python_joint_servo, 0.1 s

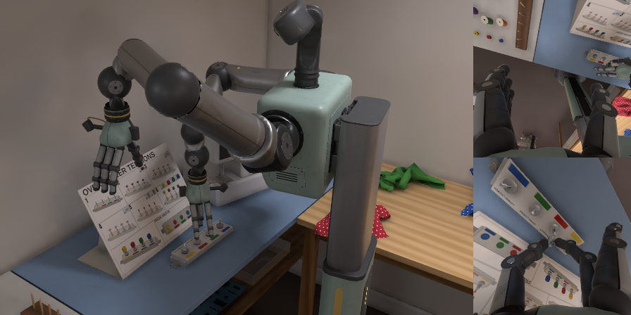R joints 90 9 -110 112 -72 -7 62, 377 4 106, 0 0 -100, -63 78 0, 8, tips 0 -15 145, 23 90 139, 0 11 147, -23 89 139. L joints 163 53 -141 121 -83 38 -128, 409 342 428, 0 0 -100, 0 -100 0, 126, tips 0 76 145, 23 -74 147, 0 -74 147, -23 -74 147. Torso joints 806. Base. Camera -318 1332 1047, 35 -83 -43, -92 -40 2
right.servo_j([1.569, 0.156, -1.916, 1.949, -1.248, -0.128, 1.091])
right.gripper.move(0.008)
right.move_thumb(0.000, -0.015, 0.145)
right.move_index(0.023, 0.090, 0.139)
right.move_middle(0.000, 0.011, 0.147)
right.move_ring(-0.023, 0.089, 0.139)
left.servo_j([2.842, 0.921, -2.465, 2.117, -1.457, 0.670, -2.236])
left.gripper.move(0.126)
left.move_thumb(0.000, 0.076, 0.145)
left.move_index(0.023, -0.074, 0.147)
left.move_middle(0.000, -0.074, 0.147)
left.move_ring(-0.023, -0.074, 0.147)
torso.move(0.806)
base.move(0.000, 0.000, 0.000)

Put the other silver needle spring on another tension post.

right.servo_j([1.545, 0.133, -1.926, 1.909, -1.233, -0.146, 1.074])
right.gripper.move(0.000)
right.move_thumb(0.000, -0.011, 0.143)
right.move_index(0.023, 0.095, 0.135)
right.move_middle(0.000, 0.005, 0.144)
right.move_ring(-0.023, 0.090, 0.139)
left.servo_j([2.841, 0.920, -2.463, 2.118, -1.455, 0.671, -2.234])
